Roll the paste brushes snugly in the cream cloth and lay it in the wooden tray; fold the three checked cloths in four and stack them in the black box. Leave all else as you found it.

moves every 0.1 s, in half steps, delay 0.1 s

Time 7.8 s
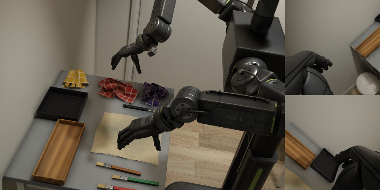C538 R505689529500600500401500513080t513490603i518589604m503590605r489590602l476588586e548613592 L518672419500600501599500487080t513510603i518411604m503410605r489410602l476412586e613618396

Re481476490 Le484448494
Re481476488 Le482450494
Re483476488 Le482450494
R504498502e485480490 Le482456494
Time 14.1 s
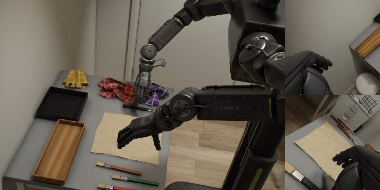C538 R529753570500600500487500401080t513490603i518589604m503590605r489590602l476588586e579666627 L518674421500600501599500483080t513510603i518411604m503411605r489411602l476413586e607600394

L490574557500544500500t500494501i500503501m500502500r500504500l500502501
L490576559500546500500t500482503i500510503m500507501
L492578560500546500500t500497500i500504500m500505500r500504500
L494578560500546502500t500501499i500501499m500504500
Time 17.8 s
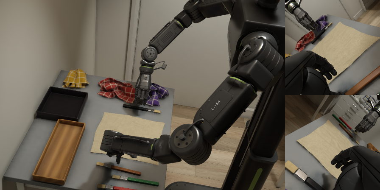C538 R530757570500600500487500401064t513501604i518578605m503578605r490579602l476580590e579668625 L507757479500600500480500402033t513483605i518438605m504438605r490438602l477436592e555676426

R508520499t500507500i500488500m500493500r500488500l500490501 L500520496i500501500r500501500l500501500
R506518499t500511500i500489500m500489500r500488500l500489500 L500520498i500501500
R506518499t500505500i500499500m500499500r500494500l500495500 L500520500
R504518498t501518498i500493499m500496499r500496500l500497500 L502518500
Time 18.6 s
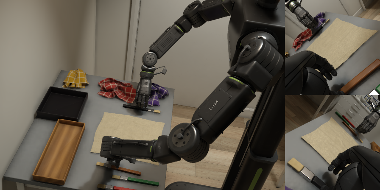C538 R531763570500600500487500401032t513518604i518561605m503563605r490562602l477564592e579672622 L506763479500600500480500402030t513482605i518440605m504439605r490439602l476437592e554679430

R502514500 L502516500
R502514500i500504501 L502516500
R502514500 L502514500
R502512500 L502514498
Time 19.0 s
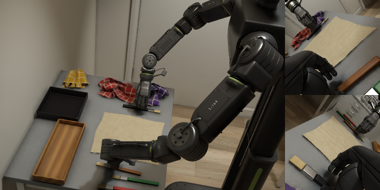C538 R531766570500600500487500401030t513518604i518561605m503561605r490562602l477563592e579673621 L506766479500600500480500402030t513482605i518440605m504439605r490439602l476437592e554680432

R502510500 L502512500
R502508498 L502510500
L502504500
hold
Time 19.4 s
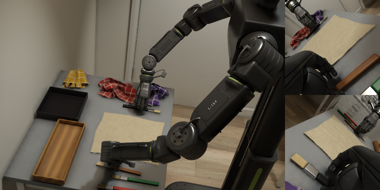C538 R531768570500600500487500401031t513517604i518561605m503561605r490562602l477563592e580675620 L506768479500600500480500402030t513482605i518440605m504439605r490439602l476437592e554681434

hold
R502498500
hold
hold
hold
hold
L504498500
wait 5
L502502498
hold
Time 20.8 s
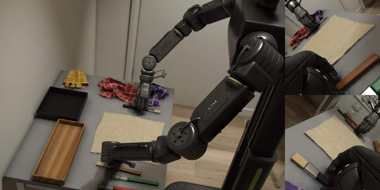C538 R531768570500600500487500401031t513517604i518561605m503561605r490562602l477563592e580675620 L506769479500600500480500402030t513482605i518440605m504439605r490439602l476437592e554681434

L502504500
L502504500
L502506500
hold
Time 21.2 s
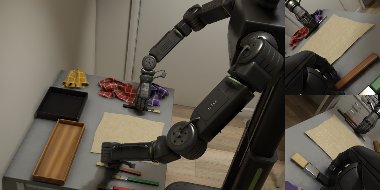C538 R531768570500600500487500401031t513517604i518561605m503561605r490562602l477563592e580675620 L506769479500600500480500402030t513482605i518440605m504439605r490439602l476437592e554682435

L502504500
L502504500
L502506500
L502506500
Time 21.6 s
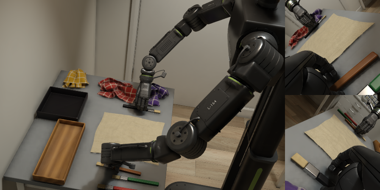C538 R531768570500600500487500401031t513517604i518561605m503561605r490562602l477563592e580675620 L506770479500600500480500402030t513482605i518440605m504439605r490439602l476437592e554682436

L502506500
hold
L502504500
L502504500
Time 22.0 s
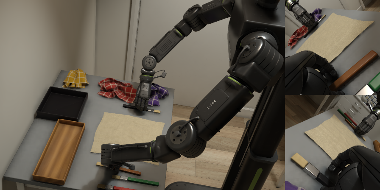C538 R531768570500600500487500401031t513517604i518561605m503561605r490562602l477563592e580675620 L506771479500600500480500402030t513482605i518440605m504439605r490439602l476437592e554682437

L502506500
L502498500
hold
hold
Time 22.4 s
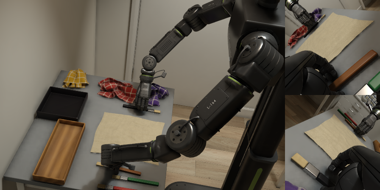C538 R531768570500600500487500401031t513517604i518561605m503561605r490562602l477563592e580675620 L506772479500600500480500402030t513483605i518440605m504439605r490439602l476437592e554683438

Lt499499500
hold
hold
R502500500r500499500
R502506500t500501500
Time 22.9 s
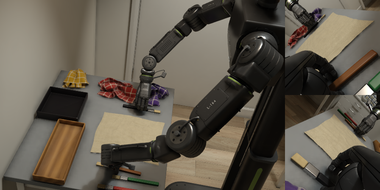C538 R531768570500600500487500401031t513517604i518561605m503561605r490562602l477563592e580675620 L506772479500600500480500402030t512482605i518440605m504439605r490439602l476437592e554683437

R502512498
R502516498
R502516500l500499500
R502514500t500504500i500498500m500499500
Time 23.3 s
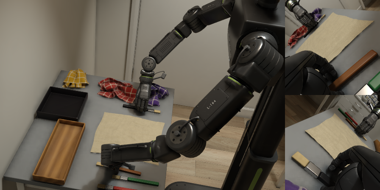C538 R531770570500600500487500401031t513518604i518561605m503561605r490561602l477563592e580676619 L506772479500600500480500402030t512482605i518440605m504439605r490439602l476437592e554683437

R502510500t499500500i500499500
R502506500t500499500
hold
Lt501500500
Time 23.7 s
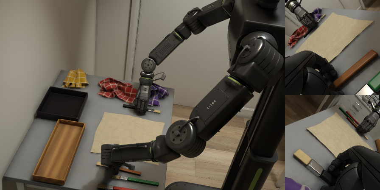C538 R531772570500600500487500401029t513518604i518560605m503560605r490561602l477563592e580677617 L506772479500600500480500402030t512482605i518440605m504439605r490439602l476437592e554683437

Rt500502500i500497500m500498500r500497500l500497500 Lt501497500i500503500m500503500r500503500l500502500
Ri500499500m500499500r500496500l500496500 Lt501495499m500501499r500504500l500504500
Rt500508499i500496500m500498500l500497500 Lt501488497i500506498m500503499
Rt500503500i500498500m500498500 Lt500499500i500501500m499500500
Rt500505499i500496499 Lt500496499i500503499m500502500
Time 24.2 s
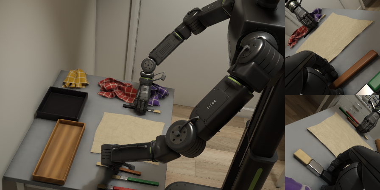C538 R531772570500600500487500401025t513521604i518558605m504559605r490558602l477559592e580677617 L506772479500600500480500402021t513476604i518443605m504441605r490442602l476440592e554683437

Rt500499501i500501500 Lt499504502i500499501m500501501
Rt500502500i500498500r500496500l500496500 Lt499500500i499500500m500500501r500504500l501504500
Rt500499500i500500501m500498500r500498500l500498500 Lt500494499i500503500m500502500
Rt500502500i500499500m500499500r500497500l500497500 Lt500499500i500503500m500505500l500503500
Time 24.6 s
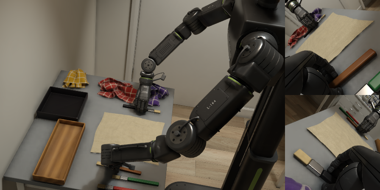C538 R531772570500600500487500401020t513524604i518555605m504557605r490556602l477557592e580677617 L506772479500600500480500402020t513475604i517444605m503442606r490445602l477443592e554683437

Rt500508498i500496499m500497499 Lt500497499m500502499
Rt500500501i500499500m500499500 Lt501491498i500504499m500502499r500503500l500503500
Rt500504499i500496499m500499500r500497500l500498500 Lt502485495i500507498m500502499
Rt501509497i500493498m500498499r500495500l500496500 Lr500503499
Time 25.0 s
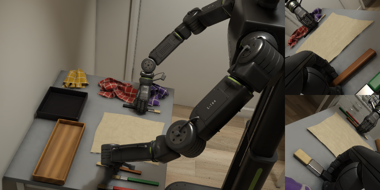C538 R531772570500600500487500401016t513526604i518554605m504555605r490554602l477555592e580677617 L506772479500600500480500402013t513472604i518446605m503445605r490447602l477446592e554683437

Rt501516494i500490497m500495498r500495500l500495500 Lt501487495i499509497m500504499r500504499l500502500
Rt501514495m500496499r500497499
Rr500496498 Lt500487496
hold
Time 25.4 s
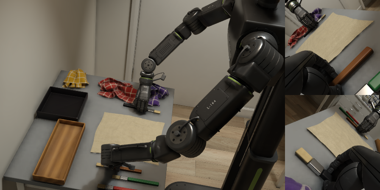C538 R531772570500600500487500401012t513528603i518553605m504553604r489551603l476550592e580677617 L506772479500600500480500402012t513471603i517446605m503447605r490448602l477448592e554683437

hold
Rr501498499
hold
hold
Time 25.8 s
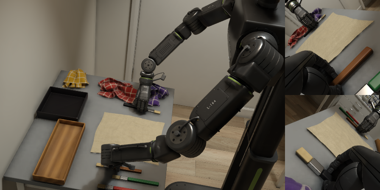C538 R531772570500600500487500401012t514528603i518553605m504552604r490551602l476550592e580677617 L506772479500600500480500402012t513471604i517446605m503447604r490448602l477448592e554683437

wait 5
R502496498 L502496500t499486495
R502492498 L502492498
R502488500 L502486498
R502482498t499513496i499490497 L504480498
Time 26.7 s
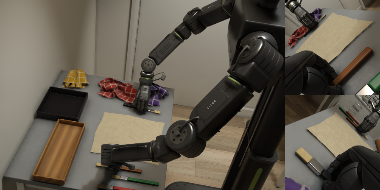C538 R531771570500600500487500401012t514528603i518553605m504552604r490551602l476550592e580677617 L506771479500600500480500402012t513471604i517446605m503447605r490448602l477448592e554682437

R502474496500504500500 L504470498
R501464492500510500500 L506460499
R499456486500512500500 L506448499
R496450478500514500500 L508442499
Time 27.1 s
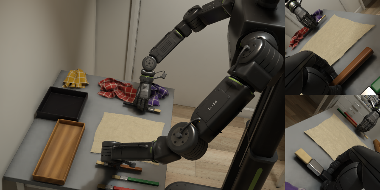C538 R531768569500600500485500401012t513528604i517552605m504552604r490551602l476550592e580675620 L506768479500600500480500402012t513471604i517446605m503447605r490448602l477448592e555681433

R497454474500514500500 L510442499
R495460469500516500500 L510450499
R495474469500524500500e485480507 L510462499500492500500
R495486469500534500500e484484502 L510474499500484500500
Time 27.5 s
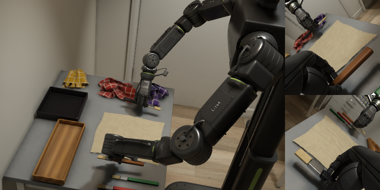C538 R530761566500600500478500403012t513528604i517552605m504552604r490551602l476550592e579671623 L508759479500600500480500402012t513471604i517446605m503447605r490448602l477448592e556677426

R495494467498540500500e484490498 L510482499500476498500
R496496463498542500500 L508486497500472500500
R496496459498544500500 L510488497502472500500
R496498457498544500500 L509488495502472500500
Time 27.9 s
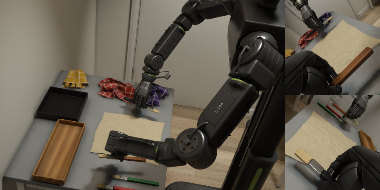C538 R529760561500600501459501409012t513528604i517552605m503552604r490551602l476550592e577669623 L509756479500600499490500400012t513471604i517446605m503447605r490448602l477448592e558675421

R496498455498546502500 L510490497502472500500
R494498457498546502500 L511490495500472500500
R492500457500548502500 L511490495500472500500
R490500457500548502500 L511492495500472500500e512486479
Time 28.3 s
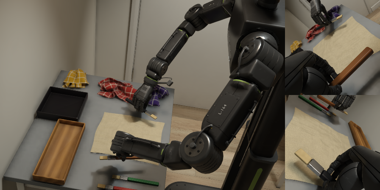C538 R528759554501600500439500421012t513528604i517552605m503552604r490551602l476550592e582676620 L510754478500600500506500400012t513471604i517446605m503447605r490448602l477448592e562674417

R490502455502548500500 L509492495500472500500t498486495r500503499
R490502455500546500500 L509492493500472500500
R491502451500546500500 L509492493500472500500
R493502449500546502500 L511494493500472500500
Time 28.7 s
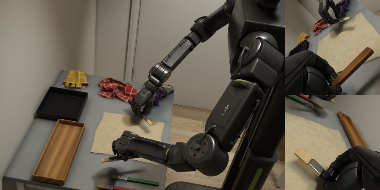C538 R526760547501600499421500439012t513528604i517552605m503552604r490551602l476550592e590686613 L511753477500600500521500402012t512471604i517446605m503447605r489448602l477448592e564672414

R493504447502546502500 L511496493500472500500
R493504445502546500500 L511496493500472500500
R492506443500546500500 L509496491500470500500
R490506441500546500500e511538407 L509496491500472500500
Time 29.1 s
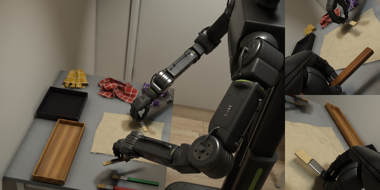C538 R525760538500600499408500460012t513528604i517552605m503552604r490551602l476550592e595694601 L512752475500600500536500407012t512471604i517446605m503447605r489448602l477448592e566670411

R490508437500546500500e508532402 L511496491500472500500
R490508435502546500500e502526398 L509496491500472502500
R491508433502546500500 L511496491500472502500
R490508435502542502500 L509496491500472502500
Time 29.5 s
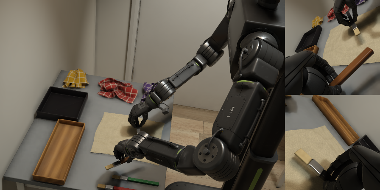C538 R523762529501600499401500484012t513528604i517552605m503552604r490551602l476550592e596700586 L514752474501600500550500413012t512471604i517446605m503447605r489448602l477448592e569670409

R495506451500530502500 L509498495500480500500
R497502472500518502500 L506498497500488500500
hold
L502498502
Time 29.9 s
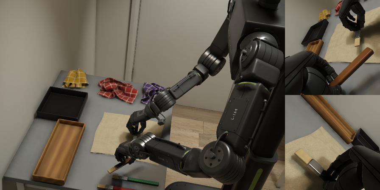C538 R521763520500600500400500503012t513528604i517552605m503552604r490551602l476550592e596702573 L515752472500600500560500420012t512471604i517446605m503447605r489448602l477448592e573671408

hold
hold
R502508502
R504516502500502500500
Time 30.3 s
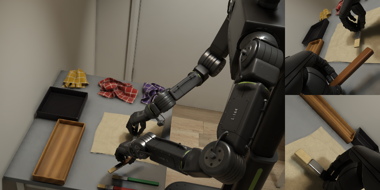C538 R521763520500600500400500504012t513528604i517552605m503552604r490551602l476550592e596702572 L515752472500600500561500421012t512471604i517446605m503447605r489448602l477448592e573671408

R502522502500504500500i500491497m500497499r500499500
R502524502500506500500
R502522500500506500500
R502518500r500497499
